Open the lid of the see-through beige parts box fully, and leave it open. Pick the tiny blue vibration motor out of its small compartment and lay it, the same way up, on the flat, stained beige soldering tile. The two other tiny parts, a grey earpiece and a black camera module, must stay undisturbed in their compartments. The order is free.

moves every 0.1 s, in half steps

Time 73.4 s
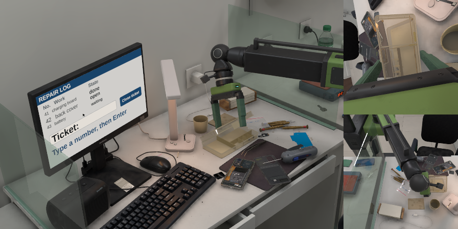C530 R538744644509585447435545561110e555687669

R497500502500500500497
hold
hold
R498500501
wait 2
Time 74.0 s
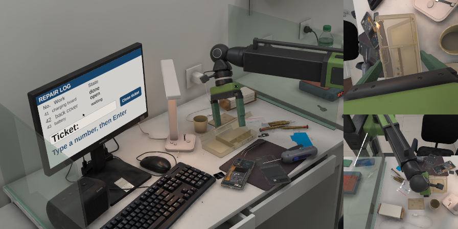C530 R538744645509585447435545561107e554687669

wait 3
R498498501499502506500
R497496502497506509500
R495496503496508515500
R495494503496508519500
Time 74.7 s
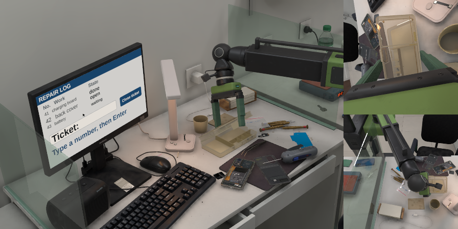C530 R537744645504584446435543562107e557687670

R493494504497508524500
R494494506498510526500
R494494506499510527500
R494492506500510529500
